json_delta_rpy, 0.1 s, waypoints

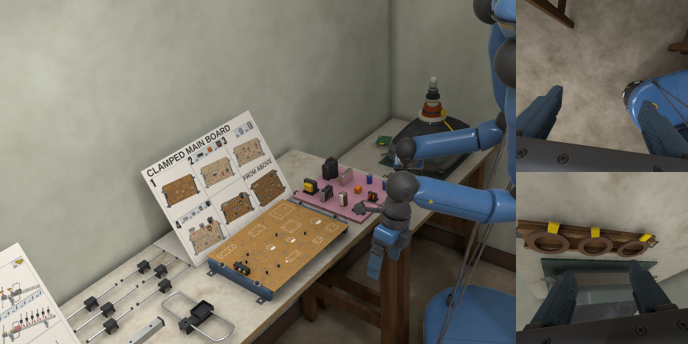R 293 -374 78, -5 -65 -76, 100 -7 0, 63. L 362 302 226, 19 6 -98, -46 -88 -14, 94. Base. Camera 321 1402 1174, 25 -82 -51, -97 -21 -12

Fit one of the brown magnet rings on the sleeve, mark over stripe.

{"right": {"position": {"x": -4.2, "y": 3.8, "z": -4.8}, "rotation": {"roll": 0.0, "pitch": 0.0, "yaw": -0.6}}, "left": {"position": {"x": 0.0, "y": -0.1, "z": 0.5}, "rotation": {"roll": 0.3, "pitch": 0.1, "yaw": -0.7}}, "base": {"forward": 0.6, "left": 0.0, "turn_left": 0.0}}
